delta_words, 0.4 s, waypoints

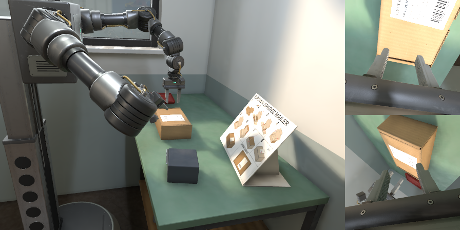R -28 401 989, 44 58 69, -69 71 -16, 50. L 27 421 1214, 0 100 0, -98 0 -22, 50. Base. Camera 1407, 2 38 92, 100 -6 0

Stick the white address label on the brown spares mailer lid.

R right 1 up 1 away 1 ccw 1 L right 22 down 26 near 74 tipaway 0 B500500500
